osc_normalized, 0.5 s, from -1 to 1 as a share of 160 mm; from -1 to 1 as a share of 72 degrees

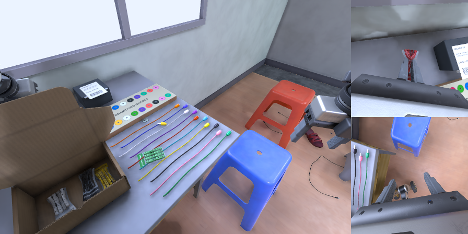R 390 -328 151, 13 -3 -99, -21 -98 0, 74. L 565 540 109, 54 24 -81, 40 -91 0, 9. Base. Head 2 43. Camera 123 4 465, 73 3 -68, 4 -100 0

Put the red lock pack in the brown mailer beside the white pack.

[0.000, 0.000, 0.000, 0.000, 0.000, 0.000, -0.34, -0.030, -0.170, 0.305, 0.012, -0.027, -0.007, 0.89, 0.000, 0.000, 0.000, 0.000, 0.000]
